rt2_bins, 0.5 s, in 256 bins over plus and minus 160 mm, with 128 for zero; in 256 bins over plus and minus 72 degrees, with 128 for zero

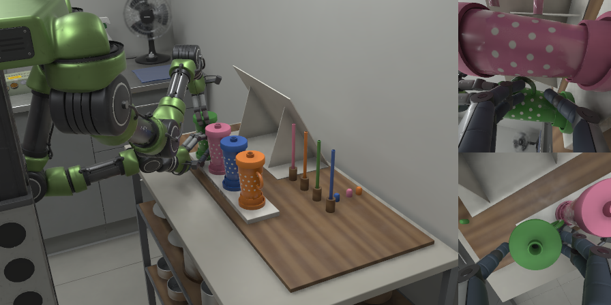R 509 350 1077, 16 -6 -99, -39 -92 0, 78, tips 0 -47 145, 12 48 147, -12 47 147. L 491 292 997, 93 33 14, 13 4 -99, 30, tips 0 24 146, 12 -23 146, -12 -23 147. Base. Camera -38 -1155 1698, 35 83 -43, 91 -40 -4

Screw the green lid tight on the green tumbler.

0 128 127 128 128 128 226 74 128 123 128 128 131 128 128 132 128 128 128 128 128 128 128 195 128 128 128 128 128 128 128 128 128 128 128 128
